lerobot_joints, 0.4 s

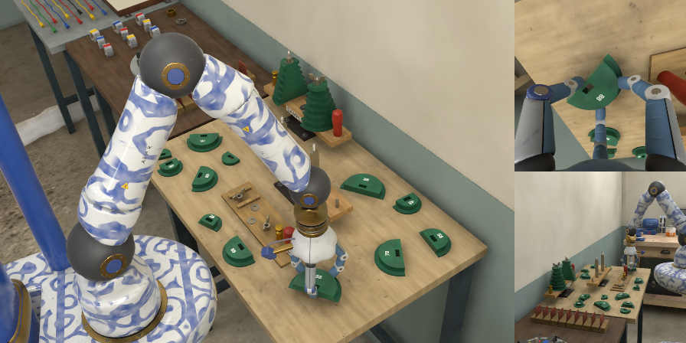R joints -22 29 -23 125 22 30 -82, 430 15 39, 1 0 -100, 42 91 0, 55, tips 0 -36 146, 30 18 146, -30 18 146. Torso joints 534. Base. Camera 242 -750 1040, 10 74 -67, 97 -21 -10
{"j1.pos": -22.4, "j2.pos": 28.6, "j3.pos": -23.1, "j4.pos": 125.1, "j5.pos": 22.0, "j6.pos": 29.6, "j7.pos": -82.5, "grip.pos": 39, "thumb_x.pos": 0.0, "thumb_y.pos": -35.5, "thumb_z.pos": 146.3, "index_x.pos": 30.3, "index_y.pos": 17.8, "index_z.pos": 146.2, "middle_x.pos": -30.4, "middle_y.pos": 18.3, "middle_z.pos": 146.3, "t1.pos": 533.8, "forward.pos": 0.0, "left.pos": 0.0, "turn_left.pos": 0.0}

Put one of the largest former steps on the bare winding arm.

{"j1.pos": -39.0, "j2.pos": 23.3, "j3.pos": -35.2, "j4.pos": 117.7, "j5.pos": 19.2, "j6.pos": 43.9, "j7.pos": -43.5, "grip.pos": 28, "thumb_x.pos": 0.0, "thumb_y.pos": -15.4, "thumb_z.pos": 139.6, "index_x.pos": 6.6, "index_y.pos": 3.2, "index_z.pos": 135.8, "middle_x.pos": -6.6, "middle_y.pos": 3.3, "middle_z.pos": 135.8, "t1.pos": 533.8, "forward.pos": 0.1, "left.pos": 0.0, "turn_left.pos": 0.0}
